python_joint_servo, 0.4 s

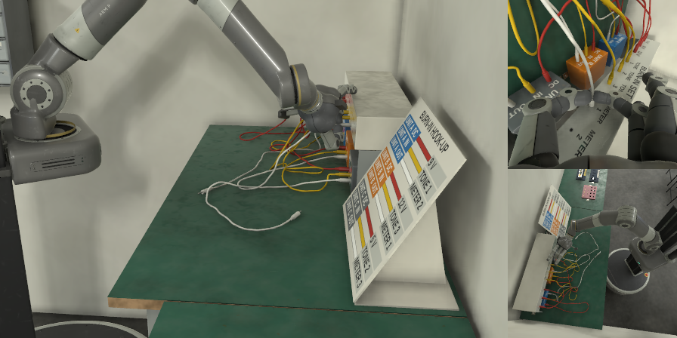R joints 20 39 -19 100 75 68 -163, 735 -209 139, 76 39 -52, 31 49 82, 0, tips 0 -13 156, 30 95 176, 0 10 159, -30 95 176. Torso joints 676. Base. Camera -120 -1391 560, 43 83 -35, 89 -46 0
arm.servo_j([0.342, 0.684, -0.337, 1.737, 1.305, 1.189, -2.841])
arm.gripper.move(0.000)
arm.move_thumb(0.000, -0.013, 0.156)
arm.move_index(0.030, 0.095, 0.176)
arm.move_middle(0.000, 0.010, 0.159)
arm.move_ring(-0.030, 0.095, 0.176)
torso.move(0.676)
base.move(0.000, 0.000, 0.000)

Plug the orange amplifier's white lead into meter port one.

arm.servo_j([0.344, 0.686, -0.337, 1.733, 1.300, 1.191, -2.838])
arm.gripper.move(0.007)
arm.move_thumb(0.000, -0.019, 0.158)
arm.move_index(0.030, 0.119, 0.161)
arm.move_middle(0.000, 0.017, 0.160)
arm.move_ring(-0.030, 0.118, 0.162)
